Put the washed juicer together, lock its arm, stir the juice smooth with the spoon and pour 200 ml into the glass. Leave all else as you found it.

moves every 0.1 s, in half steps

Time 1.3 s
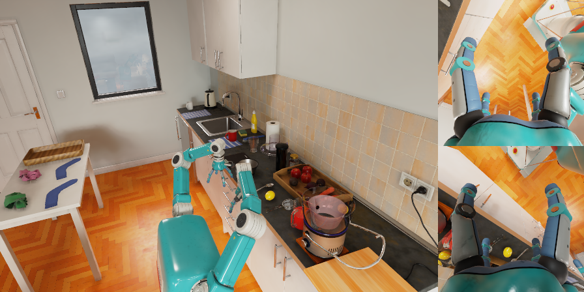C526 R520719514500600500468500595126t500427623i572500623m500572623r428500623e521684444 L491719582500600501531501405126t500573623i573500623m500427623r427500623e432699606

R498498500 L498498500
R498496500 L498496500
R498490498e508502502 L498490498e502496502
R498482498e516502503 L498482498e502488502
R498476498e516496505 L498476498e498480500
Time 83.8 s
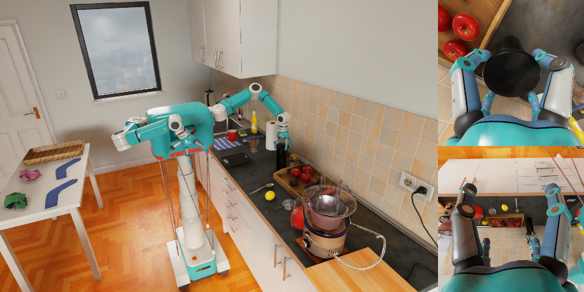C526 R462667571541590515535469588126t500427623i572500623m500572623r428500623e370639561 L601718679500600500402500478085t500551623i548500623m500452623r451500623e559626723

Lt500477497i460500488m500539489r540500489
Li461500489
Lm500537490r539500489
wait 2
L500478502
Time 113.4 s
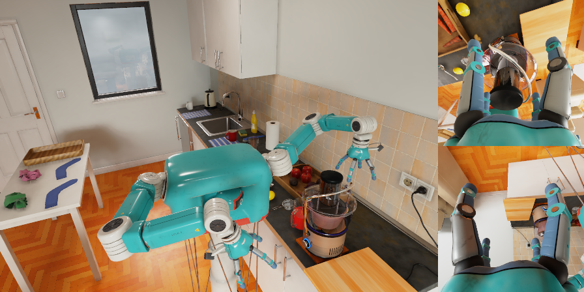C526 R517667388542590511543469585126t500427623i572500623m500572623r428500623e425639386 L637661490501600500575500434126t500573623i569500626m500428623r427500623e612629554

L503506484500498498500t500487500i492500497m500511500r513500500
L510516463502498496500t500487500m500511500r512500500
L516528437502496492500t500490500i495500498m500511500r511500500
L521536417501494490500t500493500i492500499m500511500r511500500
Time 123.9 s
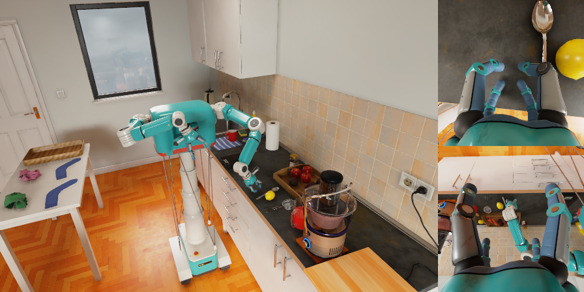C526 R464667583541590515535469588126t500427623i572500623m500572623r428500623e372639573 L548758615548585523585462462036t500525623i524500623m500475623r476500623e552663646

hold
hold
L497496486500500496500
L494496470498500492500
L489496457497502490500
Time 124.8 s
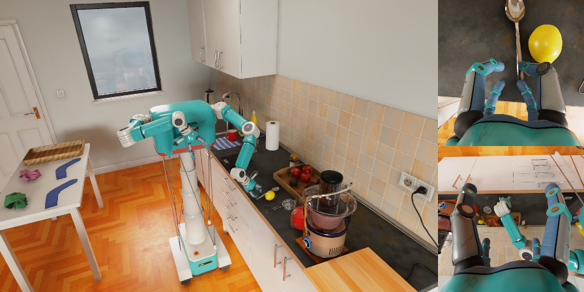C526 R464667583541590515535469588126t500427623i572500623m500572623r428500623e372639573 L548758600556580521580453462036t500525623i524500623m500475623r476500623e541668638

L509502479
L503500490
hold
hold
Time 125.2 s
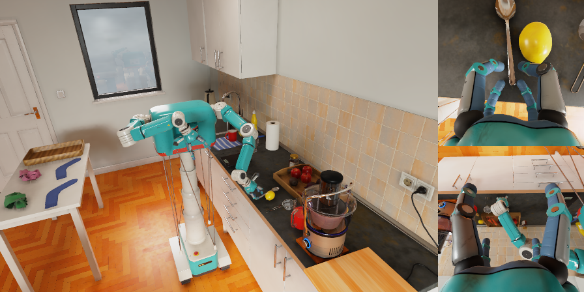C526 R464667583541590515535469588126t500427623i572500623m500572623r428500623e372639573 L549758596557579520580452462036t500525623i524500623m500475623r476500623e539669636

L500496504
hold
hold
L500500500502500502500
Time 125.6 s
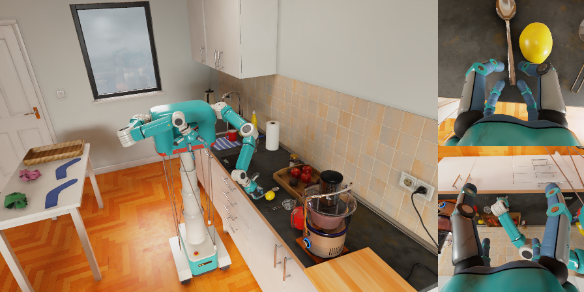C526 R464667583541590515535469588126t500427623i572500623m500572623r428500623e372639573 L549758597557580520580452462036t500525623i524500623m500475623r476500623e540669637

L502502500504498504500
L504504500506498504500
L504504500508498504500
L502506500506500504500
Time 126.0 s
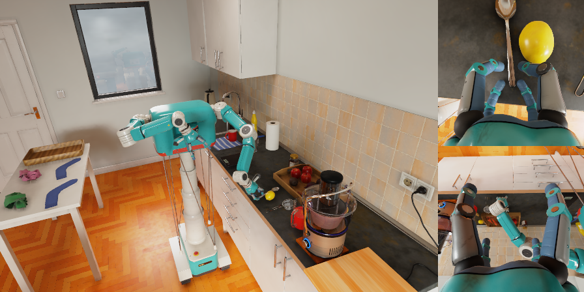C526 R464667583541590515535469588126t500427623i572500623m500572623r428500623e372639573 L550759596555580525581456461036t500525623i524500623m500475623r476500623e538671636

L502508500
L500508500
L498508502500500500500
L500496502
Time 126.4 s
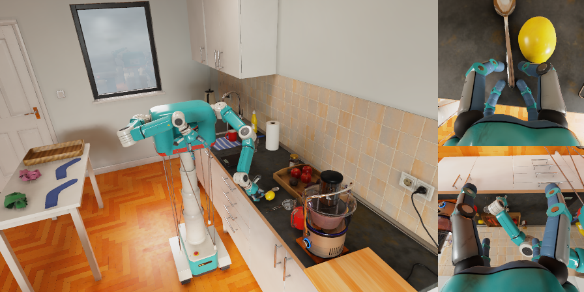C526 R464667583541590515535469588126t500427623i572500623m500572623r428500623e372639573 L551761596554580526581457461034t500525623i524500623m500477622r477500622e537673636

Lr498500501
hold
hold
hold
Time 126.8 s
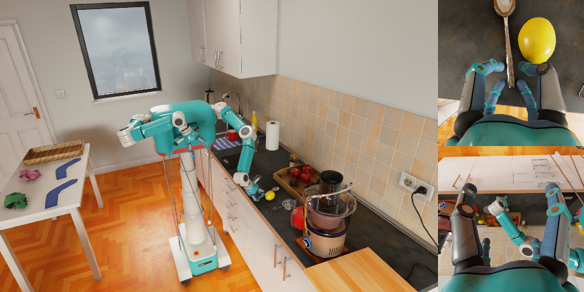C526 R464667583541590515535469588126t500427623i572500623m500572623r428500623e372639573 L551761596554580526582458461036t500525623i524500623m500475623r476500623e537673636

hold
L496498508500502500500
L493498514500508500500
L489498521500512500500
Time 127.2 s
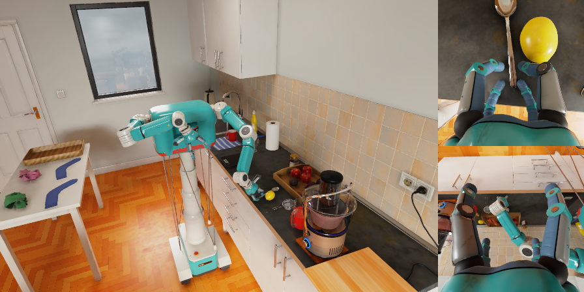C526 R464667583541590515535469588126t500427623i572500623m500572623r428500623e372639573 L550761597555580524580458458036t500525623i524500623m500475623r476500623e538672637

L488498527500516500500
L490498529500518500500
L492498531500518500500
L492496531500518498500
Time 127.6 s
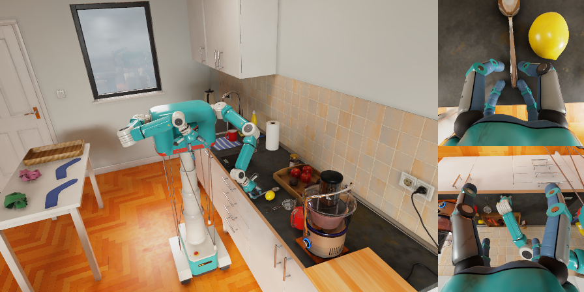C526 R464667583541590515535469588126t500427623i572500623m500572623r428500623e372639573 L548761603557580517574458448036t500525623i524500623m500476623r476500623e543668639

L494496530500516500500
L499490520500512500500
L509482511500508502500
L526484506498504506500
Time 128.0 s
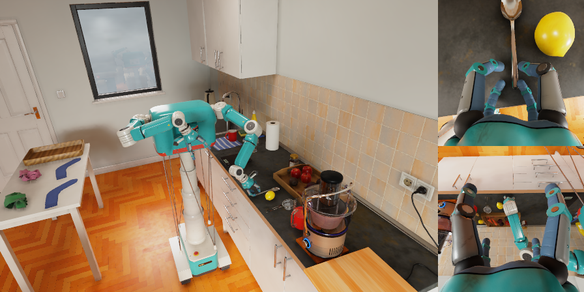C526 R464667583541590515535469588126t500427623i572500623m500572623r428500623e372639573 L548759607558580511569458441036t500525623i524500623m500475623r475500623e547665641

L538490506499500510500
L536494506499498510500
L526494504498500508500
L512496503498500504500
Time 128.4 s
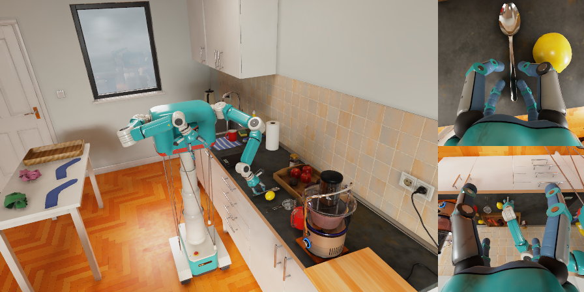C526 R464667583541590515535469588126t500427623i572500623m500572623r428500623e372639573 L555758608553584510572462442036t500525623i524500623m500475623r475500623e553662646

hold
hold
hold
hold
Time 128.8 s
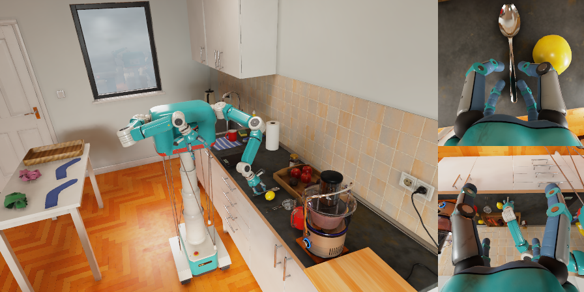C526 R464667583541590515535469588126t500427623i572500623m500572623r428500623e372639573 L555758608552585510572463442036t500525623i524500623m500475623r475500623e553662646

hold
L498498500500498500500
L496500498500496500500
L494502496500492500500
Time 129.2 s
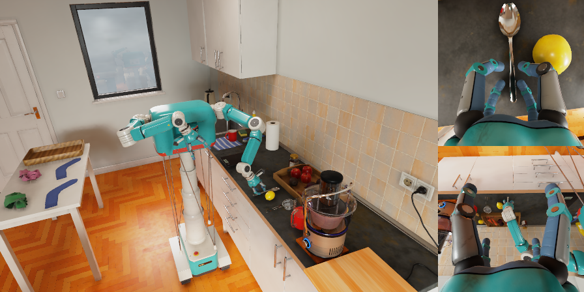C526 R464667583541590515535469588126t500427623i572500623m500572623r428500623e372639573 L555759608552585511573463443036t500525623i524500623m500475623r475500623e553663646

L494504496500490500500
L496506498
L498508502500498500500
L498508502
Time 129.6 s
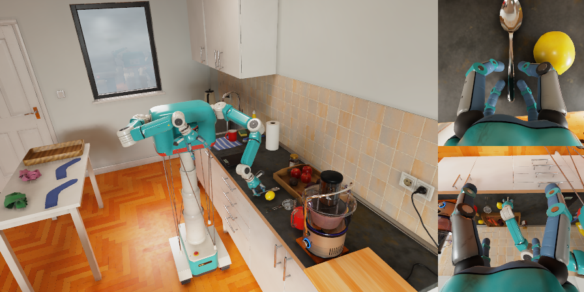C526 R464667583541590515535469588126t500427623i572500623m500572623r428500623e372639573 L554760607551585514576463446036t500525623i524500623m500475623r475500623e551665645

L498508502
L500498502
L500496502
hold
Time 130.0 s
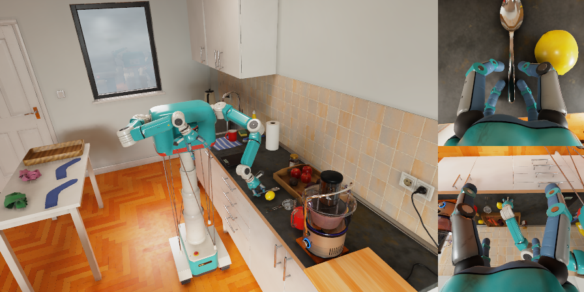C526 R464667583541590515535469588126t500427623i572500623m500572623r428500623e372639573 L554761607551585514576463446036t500525623i524500623m500476623r476500623e551665645

hold
hold
hold
Lt500498500m500501500r501500500
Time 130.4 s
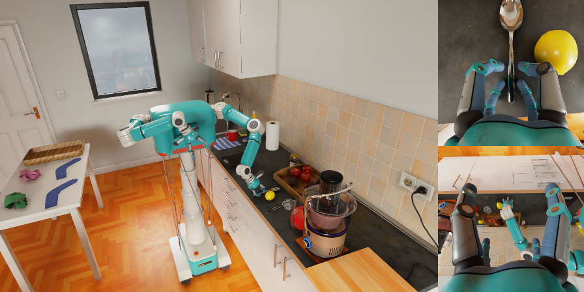C526 R464667583541590515535469588126t500427623i572500623m500572623r428500623e372639573 L554761607551585514576463446036t500525623i524500623m500475623r476500623e551665645

L498498502t500494500i496500500m500505500r505500500
L498500502498498500500
L496502502t500494500i496500500m500505500r505500500
L498502500i495500500m500505500r504500500
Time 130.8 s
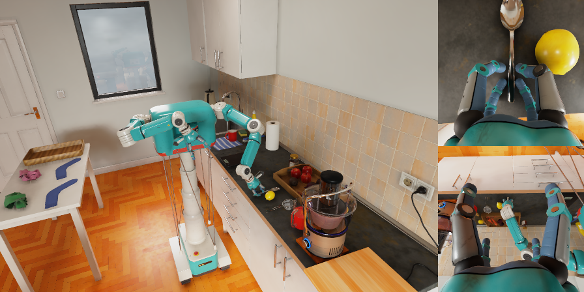C526 R464667583541590515535469588126t500427623i572500623m500572623r428500623e372639573 L554762607551585513576462447025t500519623i521500623m500480623r480500623e551666645

L498500500t500496499i496500499m500504499r504500499
Lt500490495i486500494m500513494r514500494
Lt500501500i499500500m500500501r500500501
Lt500503501
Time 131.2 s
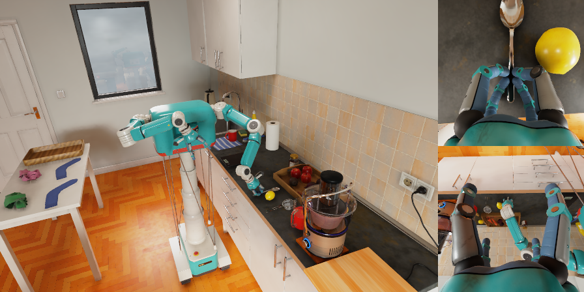C526 R464667583541590515535469588126t500427623i572500623m500572623r428500623e372639573 L554762607551585513576462447011t500512621i512500620m500487621r488500621e550666645

Li505500503m500495503
Lr496500502
Lm500499500r498500500
hold
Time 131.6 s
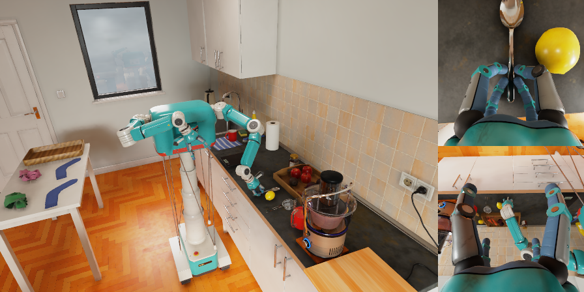C526 R464667583541590515535469588126t500427623i572500623m500572623r428500623e372639573 L553762607551585513576462447019t500517623i517500623m500484623r484500623e551666645

Lm500512496r512500496
Lm500515492r513500495
Lm500511497r511500496
Lm500514491
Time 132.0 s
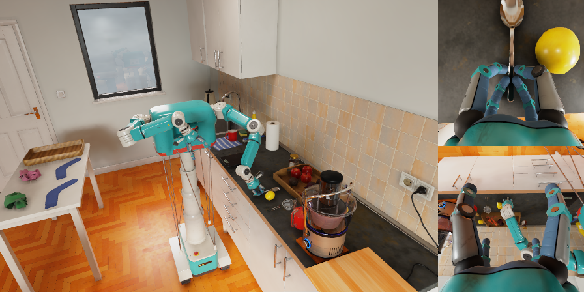C526 R464667583541590515535469588126t500427623i572500623m500572623r428500623e372639573 L553762607551585513576462447014t500517623i517500623m500489622r488500622e551666645

hold
hold
hold
Lr508500496
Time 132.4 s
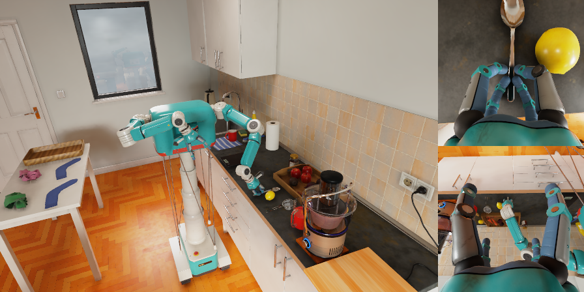C526 R464667583541590515535469588126t500427623i572500623m500572623r428500623e372639573 L553762607551585513576462447014t500517623i517500623m500489621r488500622e551666645

hold
hold
L500488502
L500476502
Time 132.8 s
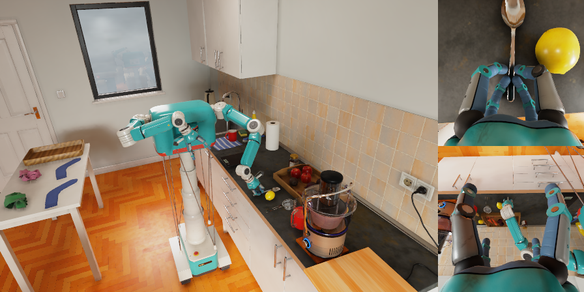C526 R464667583541590515535469588126t500427623i572500623m500572623r428500623e372639573 L553761607551585513576462447014t500517623i517500623m500489621r488500622e551665645

L500458500
L500444502
L502438502502500500500
L502440502
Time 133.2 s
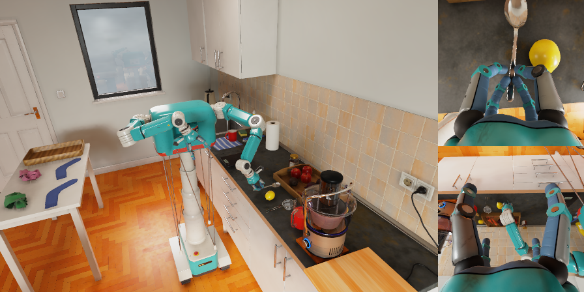C526 R464667583541590515535469588126t500427623i572500623m500572623r428500623e372639573 L554751607551585514576463447013t500517623i517500623m500490621r488500623e554658646

L500454502
L500468502500502498500
L500482502
L500492502500500500500
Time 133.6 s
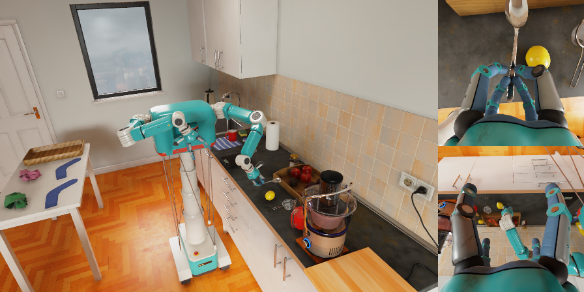C526 R464667583541590515535469588126t500427623i572500623m500572623r428500623e372639573 L554744607552585513576462447013t500517623i517500623m500490621r488500623e555653648

hold
hold
hold
hold
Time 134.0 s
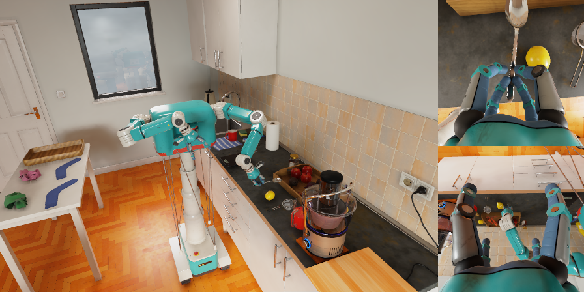C526 R464667583541590515535469588126t500427623i572500623m500572623r428500623e372639573 L554744607551585514576463447013t500517623i517500623m500490621r488500623e555653648

L500498502
hold
hold
hold
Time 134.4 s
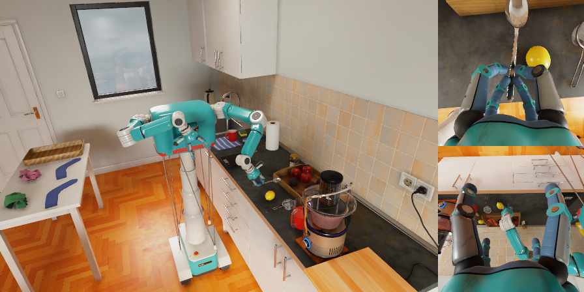C526 R464667583541590515535469588126t500427623i572500623m500572623r428500623e372639573 L554744607551585514576463447013t500517623i517500623m500490621r488500623e555653648

L504478504497500510500
L510456505491498523500
L518430507486496537500
L525412509481496549500e556440597
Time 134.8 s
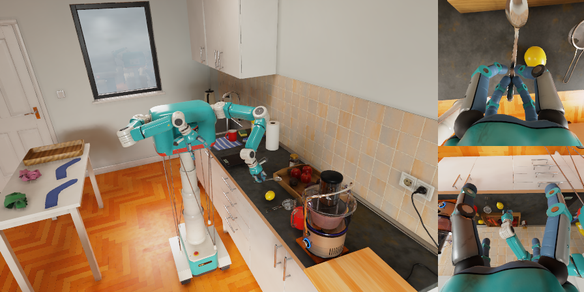C526 R464667583541590515535469588126t500427623i572500623m500572623r428500623e372639573 L556736608537593509582472450013t500517623i517500623m500490621r488500623e562647657

L527402510479496555500e548440605
L525400511479496555500e538460604
L527400508479496555500e528474595
L527402510479496555500e519484581
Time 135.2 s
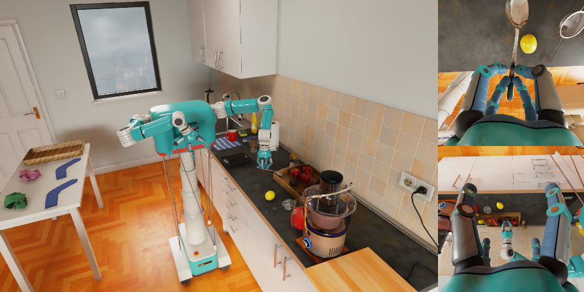C526 R464667583541590515535469588126t500427623i572500623m500572623r428500623e372639573 L561715609496600494589501455013t500517623i517500623m500490621r487500623e571637679

L525404511477498557500e512490567
L525404511477498557500e507494552
L525404509479496555500
L523402509479496555500
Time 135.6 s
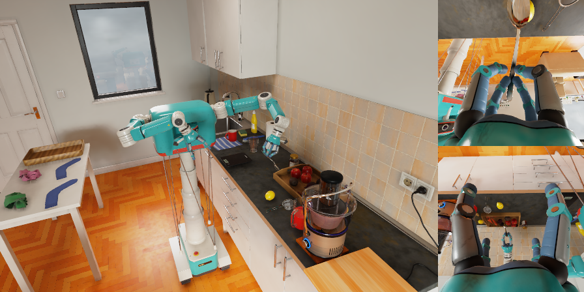C526 R464667583541590515535469588126t500427623i572500623m500572623r428500623e372639573 L565694611456587478584531455013t500517623i517500623m500490621r487500623e573635692

L523404511477498555500
L523410511479498553500
L519428509485498543500
L510450505488498531500m500502499r506500497
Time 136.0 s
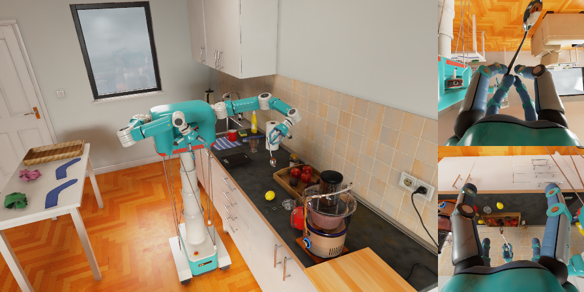C526 R464667583541590515535469588126t500427623i572500623m500572623r428500623e372639573 L570675612428561466569553450002t500517623i517500623m500501614r491500621e573637693

L504474504m500504497r506500497
L500490502498500504500
Lr505500497
hold
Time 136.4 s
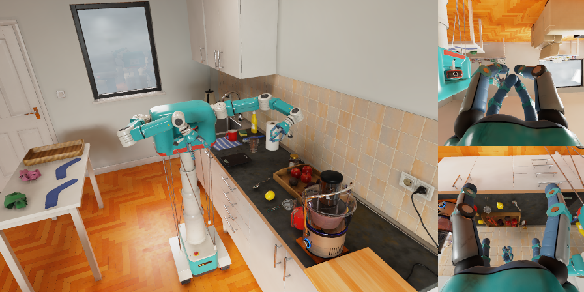C526 R464667583541590515535469588126t500427623i572500623m500572623r428500623e372639573 L570672613424555464565556449000t500517623i517500623m500505610r493500620e573638693

L500498502
Lm500499501
L498496502
hold
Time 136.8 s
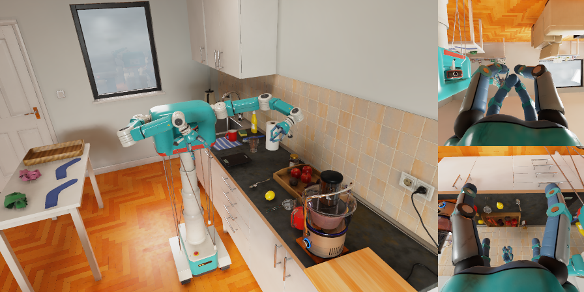C526 R464667583541590515535469588126t500427623i572500623m500572623r428500623e372639573 L570672613424555464565556449000t500517623i517500623m500506610r493500620e573638693

hold
L498512508502498494500t500507500i507500500m500470513r482500503
L499532518507498488500t500508500i508500500m500469513
L498552528513496481500
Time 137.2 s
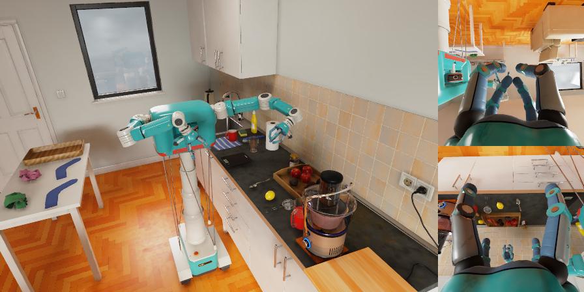C526 R464667583541590515535469588126t500427623i572500623m500572623r428500623e372639573 L570675614427559465568555451021t500522623i521500623m500488620r483500622e573638695

L496568534515494475500r493500501
L496576538516494473500
L496578538516494473500
L496578538518494473500
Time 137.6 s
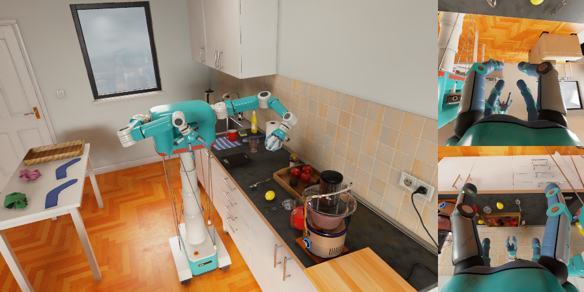C526 R464667583541590515535469588126t500427623i572500623m500572623r428500623e372639573 L570692622442576470580545460035t500525623i525500623m500476623r476500623e573637703

L498578538518494471500
L498578538516492471500
L496578538516492473500
L496578538518494473500
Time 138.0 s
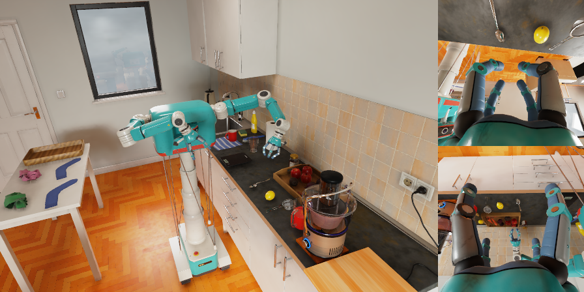C526 R464667583541590515535469588126t500427623i572500623m500572623r428500623e372639573 L570711630461589478590532470036t500525623i525500623m500475623r476500623e573637707

L496580538518494471500
L496580536516494471500
L496578536516494471500
L496578538518494471500
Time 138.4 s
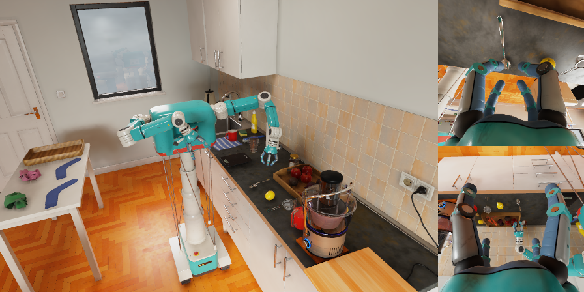C526 R464667583541590515535469588126t500427623i572500623m500572623r428500623e372639573 L569729638481598489596516477036t500525623i525500623m500475623r476500623e574639706

L498576536516494473500e504520474
L498560528513494479500e503514476
L499538520509496485500
L499518512506498492500
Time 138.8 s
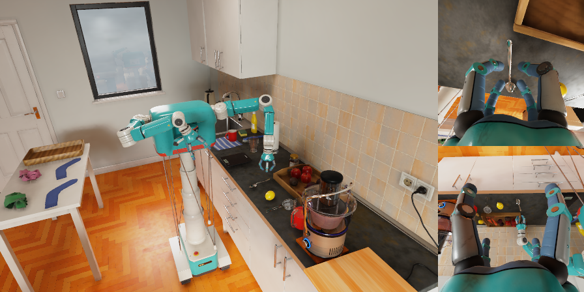C526 R464668583541590515535469588126t500427623i572500623m500572623r428500623e373640573 L569742645497600498598503482036t500525623i525500623m500475623r476500623e574643701

hold
hold
hold
L500510502
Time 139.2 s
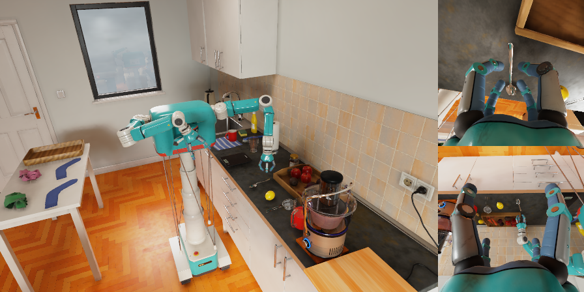C526 R464667583541590515535469588126t500427623i572500623m500572623r428500623e373640573 L569743645498600499598501482036t500525623i525500623m500475623r476500623e574643700

L500524502
L500542504500502500500
L500552506
L498550504
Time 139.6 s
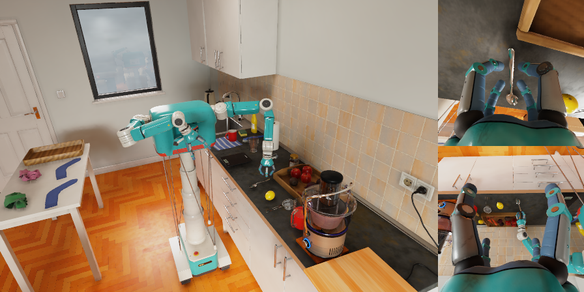C526 R464667583541590515535469588126t500427623i572500623m500572623r428500623e373640573 L569753646498600499598502481036t500525623i525500623m500475623r476500623e575648697

L498542502
L500528502
L500516502
L500506500
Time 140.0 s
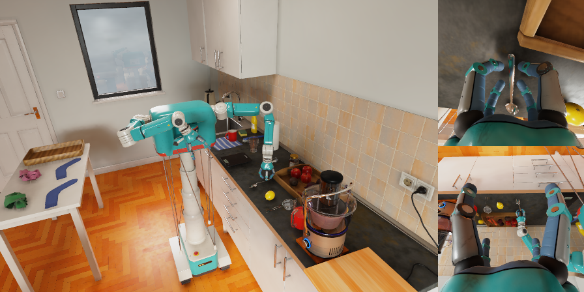C526 R464667583541590515535469588126t500427623i572500623m500572623r428500623e373640573 L569759646498600499598502481036t500525623i525500623m500475623r476500623e575653695

hold
hold
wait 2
L498500502500500498500
L498504500
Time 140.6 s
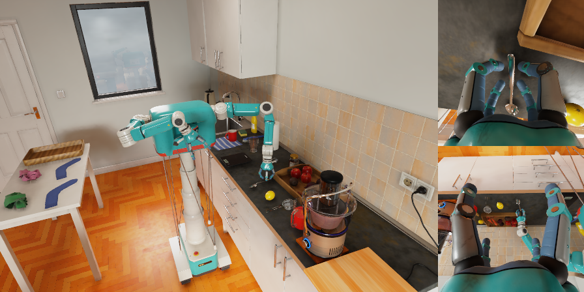C526 R464667583541590515535469588126t500427623i572500623m500572623r428500623e373640573 L569760646499600499598501481036t500525623i525500623m500475623r476500623e575653694

L498506498
L498508500
L498508500
L500508502
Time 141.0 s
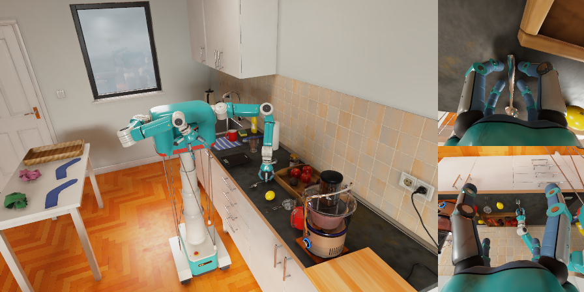C526 R464667583541590515535469588126t500427623i572500623m500572623r428500623e373640573 L569762645499600499598501481036t500525623i525500623m500475623r476500623e574655693

L500508502
L498510500
L500498502
hold
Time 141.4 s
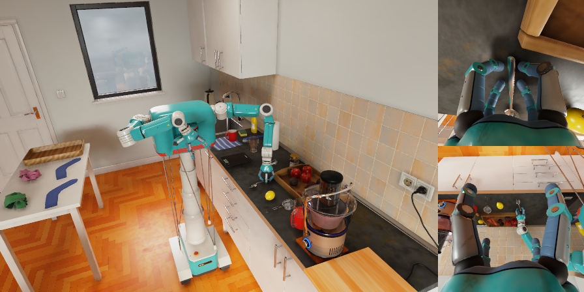C526 R464667583541590515535469588126t500427623i572500623m500572623r428500623e373640573 L569763645499600499598501481036t500525623i525500623m500475623r476500623e574656693

L500498500
hold
hold
hold
